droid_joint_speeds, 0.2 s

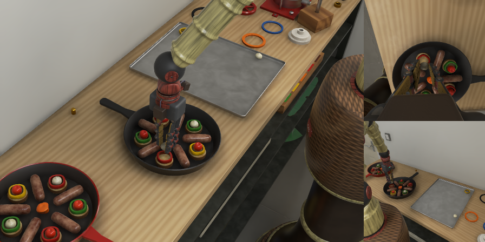R joints -11 35 35 76 0 35 -49, 646 119 88, -1 0 -100, 87 -50 -1, 26. Torso joints 411. Base. Camera 620 1237 1226, -1 -73 -68, -100 -5 7

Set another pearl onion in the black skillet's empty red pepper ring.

[-0.01, 0.03, 0.00, -0.02, 0.00, 0.00, 0.01, 0.83, 0.000, 0.000, 0.000, 0.00]
